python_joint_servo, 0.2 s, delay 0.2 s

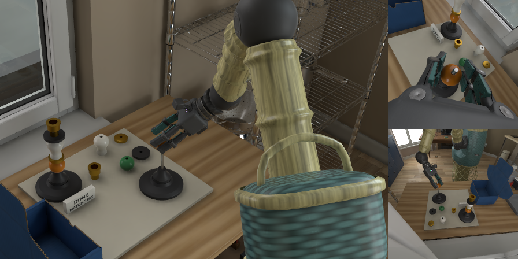R joints 151 19 -44 111 75 -53 45, 645 -596 189, 62 35 -70, 50 -87 2, 42. Torso joints 506. Camera -18 499 1191, 37 -71 -60, -86 -50 7
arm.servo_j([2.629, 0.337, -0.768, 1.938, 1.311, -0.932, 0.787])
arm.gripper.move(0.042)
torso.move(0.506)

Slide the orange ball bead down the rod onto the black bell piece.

arm.servo_j([2.561, 0.415, -0.716, 1.942, 1.382, -0.876, 0.667])
arm.gripper.move(0.033)
